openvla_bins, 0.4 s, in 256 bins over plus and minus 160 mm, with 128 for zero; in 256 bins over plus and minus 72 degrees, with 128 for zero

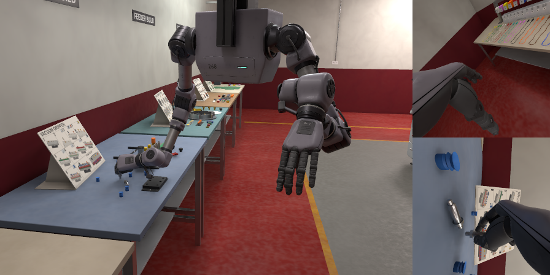R -418 167 1673, -47 38 80, -88 -9 -47, 0, tips 16 35 124, 21 57 125, 5 44 67, -12 41 60, -27 39 54. L 197 94 784, -1 97 24, 50 -20 84, 96, tips 15 12 123, 26 -105 124, 5 -106 125, -16 -106 122, -40 -102 103. Base. Camera 615, 1 -97 -24

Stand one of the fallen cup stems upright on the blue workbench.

128 129 128 128 128 128 1 129 127 129 129 130 129 128 128 128 128 127 128 128 128 128 128 128 128 128 128 128 255 128 128 128 128 128 128 128 128 128 128 128 128 128 128 128 128 128 128
